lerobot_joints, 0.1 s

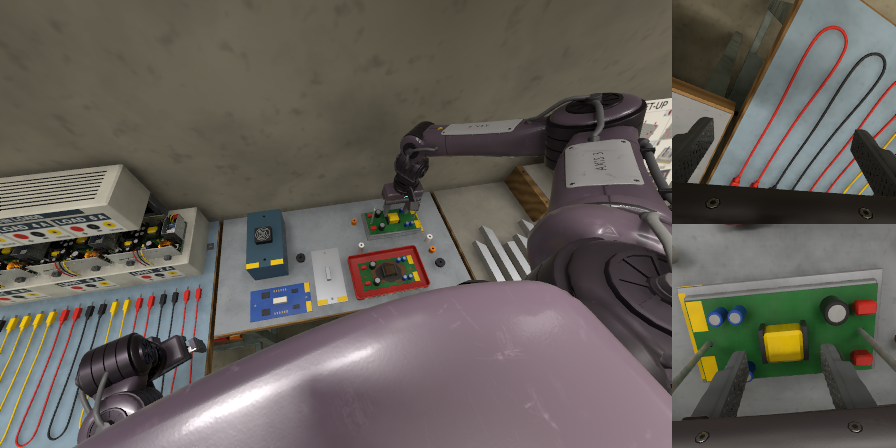R joints 83 58 -117 82 -57 1 129, 470 -395 79, 0 0 -100, 25 97 0, 57. L joints -40 11 2 137 11 -92 5, 278 289 132, 10 15 -98, -18 97 13, 110. Torso joints 870. Base. Camera 118 -29 746, 49 -21 -85, -39 -92 0
{"right_j1.pos": 83.0, "right_j2.pos": 58.3, "right_j3.pos": -117.0, "right_j4.pos": 81.5, "right_j5.pos": -56.7, "right_j6.pos": 0.9, "right_j7.pos": 128.8, "right_grip.pos": 52, "left_j1.pos": -40.0, "left_j2.pos": 11.3, "left_j3.pos": 1.9, "left_j4.pos": 137.3, "left_j5.pos": 11.1, "left_j6.pos": -91.8, "left_j7.pos": 5.2, "left_grip.pos": 100, "t1.pos": 869.7, "forward.pos": 0.0, "left.pos": 0.0, "turn_left.pos": 0.0}

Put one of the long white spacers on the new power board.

{"right_j1.pos": 87.8, "right_j2.pos": 61.3, "right_j3.pos": -115.9, "right_j4.pos": 85.8, "right_j5.pos": -62.2, "right_j6.pos": 1.0, "right_j7.pos": 129.3, "right_grip.pos": 52, "left_j1.pos": -40.0, "left_j2.pos": 11.3, "left_j3.pos": 1.9, "left_j4.pos": 137.3, "left_j5.pos": 11.1, "left_j6.pos": -91.9, "left_j7.pos": 5.2, "left_grip.pos": 100, "t1.pos": 869.6, "forward.pos": 0.0, "left.pos": 0.0, "turn_left.pos": 0.0}
